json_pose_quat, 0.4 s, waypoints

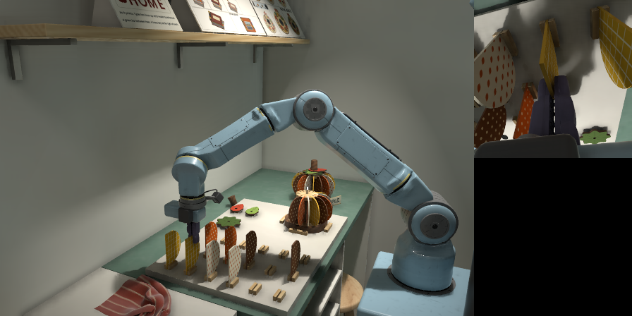R 592 277 108, -1 -1 -100, 100 -1 -1, 2. Base. Camera 47 1084 581, 45 -86 -26, -89 -46 0
{"arm": {"position": [0.592, 0.277, 0.108], "rotation": [0.001, 0.709, 0.705, -0.005], "gripper": 0.002}, "base": [0.000, 0.000, 0.000]}

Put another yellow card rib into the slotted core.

{"arm": {"position": [0.592, 0.277, 0.120], "rotation": [0.004, 0.708, 0.706, -0.003], "gripper": 0.001}, "base": [0.000, 0.001, 0.000]}
